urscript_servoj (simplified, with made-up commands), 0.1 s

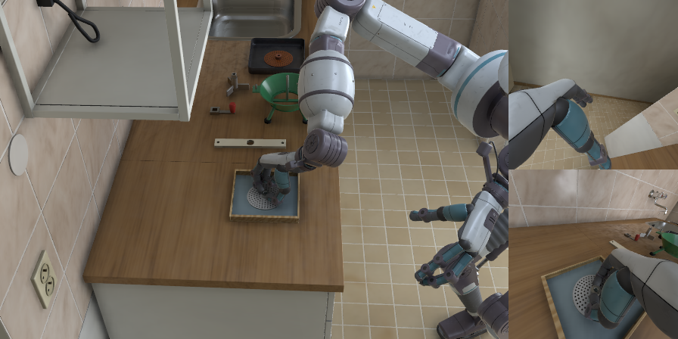R joints -17 139 48 117 -109 86 -23, 765 -258 5, 36 7 -93, 20 -98 0, 7, tips 24 37 132, 27 75 135, 9 55 86. L joints 15 123 47 144 -112 75 -10, 622 199 219, 67 -46 -59, -45 -88 17, 119, tips 21 14 152, 30 -130 154, 6 -130 154. Torso joints 275. Base. Camera 1248 831 1216, -28 -67 -68, -91 41 -3
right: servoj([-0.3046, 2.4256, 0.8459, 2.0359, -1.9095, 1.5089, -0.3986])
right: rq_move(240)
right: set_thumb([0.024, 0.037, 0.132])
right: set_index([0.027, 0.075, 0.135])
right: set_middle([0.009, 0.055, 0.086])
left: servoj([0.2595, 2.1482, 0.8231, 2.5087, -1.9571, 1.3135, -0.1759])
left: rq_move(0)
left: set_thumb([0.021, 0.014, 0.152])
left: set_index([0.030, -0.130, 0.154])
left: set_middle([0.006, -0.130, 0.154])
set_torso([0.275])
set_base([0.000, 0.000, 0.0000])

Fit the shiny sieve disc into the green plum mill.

right: servoj([-0.2994, 2.4251, 0.8470, 2.0363, -1.9054, 1.5106, -0.4019])
right: rq_move(255)
right: set_thumb([0.024, 0.040, 0.132])
right: set_index([0.028, 0.071, 0.133])
right: set_middle([0.009, 0.055, 0.082])
set_base([0.000, 0.000, 0.0001])
